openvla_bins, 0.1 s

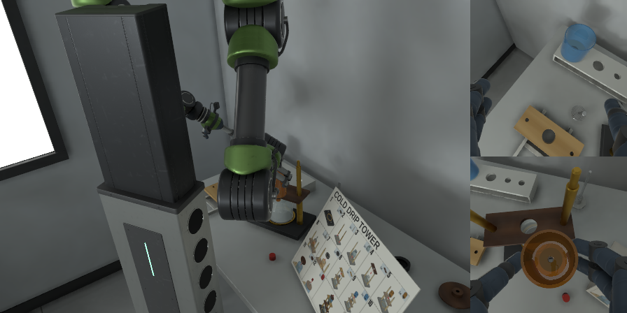R 132 72 1335, 43 47 77, 79 21 -57, 51, tips 0 -34 145, 12 34 147, -12 34 147. L -49 -80 1640, 35 45 82, 88 15 -46, 126, tips 0 75 145, 12 -74 147, -12 -74 147. Base. Camera 1690, -10 -87 -48

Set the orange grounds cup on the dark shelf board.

129 124 135 128 128 129 74 128 128 128 128 128 128 128 128 128 128 128 128 128 128 128 255 128 128 128 128 128 128 128 128 128 128 128 128
